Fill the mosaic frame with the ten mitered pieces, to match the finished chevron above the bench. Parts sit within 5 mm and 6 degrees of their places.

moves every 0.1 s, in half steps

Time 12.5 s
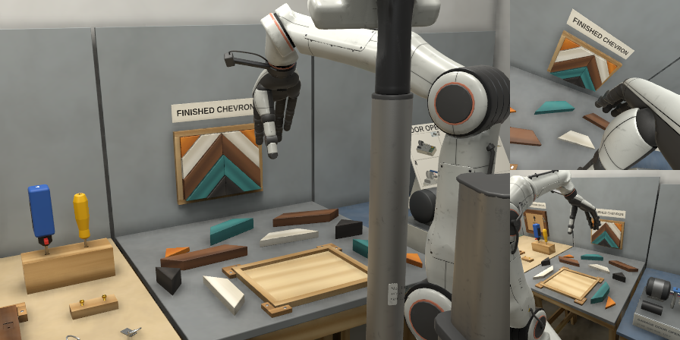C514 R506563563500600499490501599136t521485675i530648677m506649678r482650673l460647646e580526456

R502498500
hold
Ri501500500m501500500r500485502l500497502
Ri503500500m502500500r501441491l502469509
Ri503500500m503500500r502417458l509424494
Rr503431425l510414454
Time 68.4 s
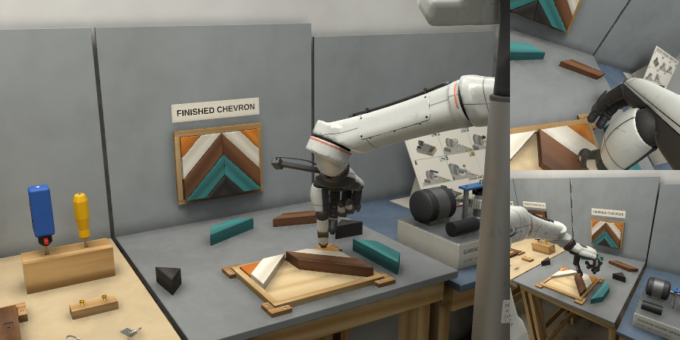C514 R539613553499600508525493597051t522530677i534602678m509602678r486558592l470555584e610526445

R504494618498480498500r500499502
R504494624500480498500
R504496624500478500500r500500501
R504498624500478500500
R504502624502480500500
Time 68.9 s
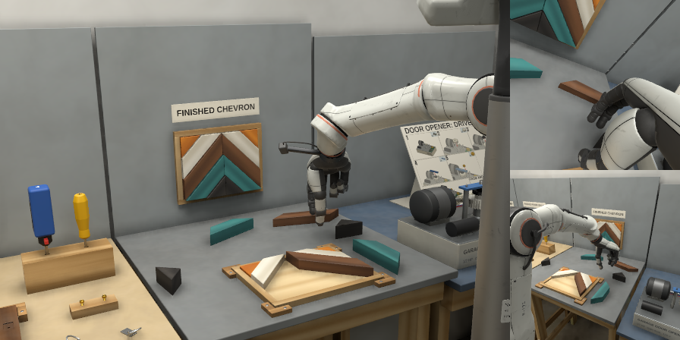C514 R539613586500600503504497600051t522530677i534602678m509602678r486557594l470555584e598529463

R504506622502480500500
R504506620500480500500
R504506614502480500500
R504508598502484502500
R503512576502488502500
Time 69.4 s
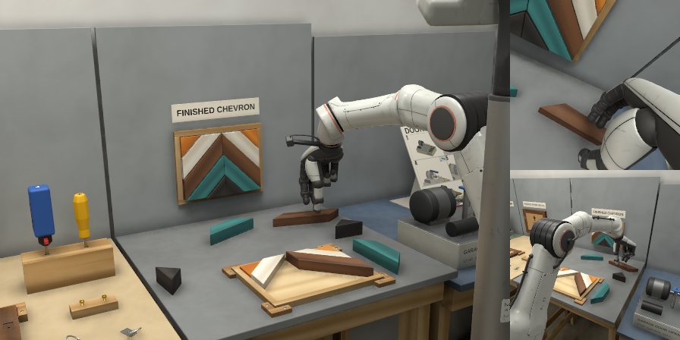C514 R540615616500600500487500599051t522530677i534602678m509602678r486557594l470555584e591539488

R503518546504492502500
R500524520
R500514506
hold
R502500498
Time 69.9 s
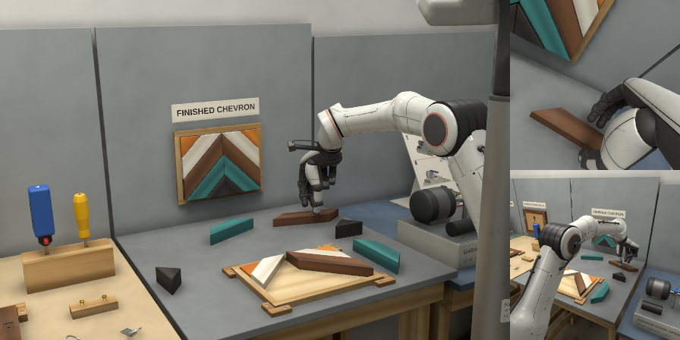C514 R540619621499600502484498599051t522530677i534602678m509602678r486557594l470555584e590543493

R502500498500500500500
R502498498
hold
hold
hold
R492500504500498500500
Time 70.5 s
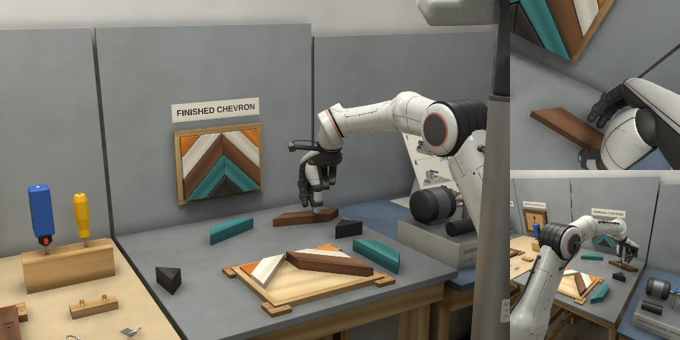C514 R540619621499600502484498599051t522530677i534602678m509602678r486557594l470555584e590543493

R482504508
R482508508500498502500
R486508506
R494514502
R498518498
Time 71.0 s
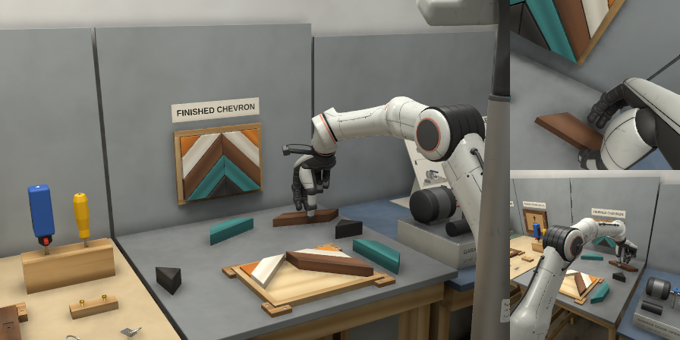C514 R536623623499600501483498598051t522530677i534602678m509602678r486557594l470555584e588546496

R502516498
R502512498
R502506498
hold
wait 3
Rt500506500i500494500m500494500
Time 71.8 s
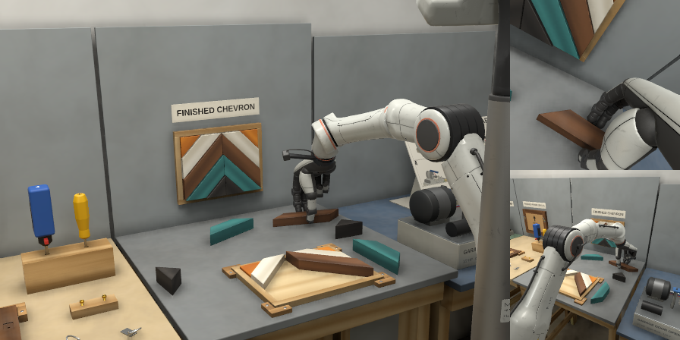C514 R536625623499600502483498598051t522530677i534602678m509602678r486557594l470555584e588546496

hold
Ri500494500m500494500
Rt500505500i500493500m500494500
Rt499500500i500493500m500499500
Rt500503499i499498499m500499499
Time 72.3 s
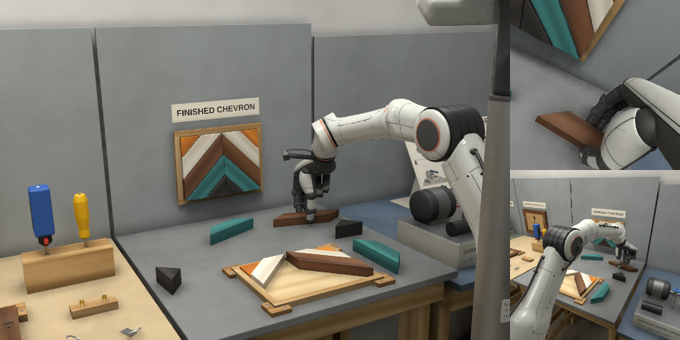C514 R536625623499600502483498598039t521535677i534594679m509595679r486557594l470555584e588546496

Rt501508498i499498498m500498498r500500497l500501497
Rt501513497i499497498m500495498r500500496l501501496
R502488500t501511498r500500496
R502472500i499495499r500500496l501501496
R502450494500498500500r500500496
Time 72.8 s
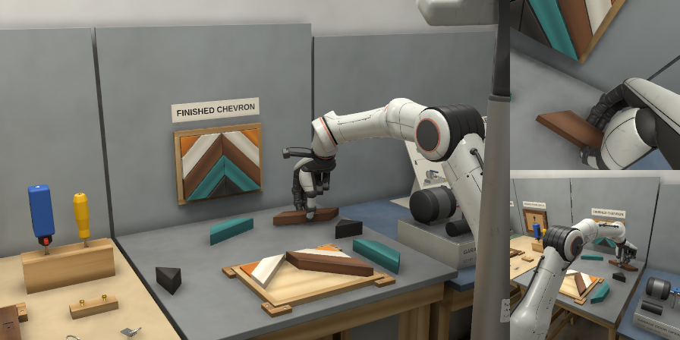C514 R535623623499600502483498598037t522536676i534595678m509595678r486557589l470556580e588546496

R500432482500496500500r500501496l501501497
R493434456502488500500i500495499r500501496l500501497
R483454420502476500500
R476476392502468502500r500501496l500501497
R476486382500466502500
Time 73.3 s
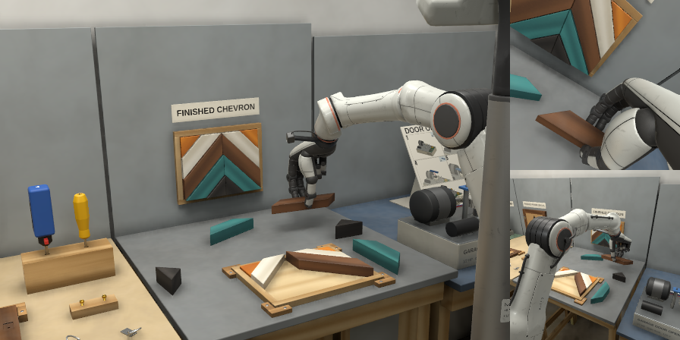C514 R532610607498600504467496594037t522536676i534595678m509595678r486558583l470558575e593536482

R476492380500466502500r499501497l500501497
R474494382500464502500
R476494380500464502500r499502498
R476496378500464502500
R474498376498464500500
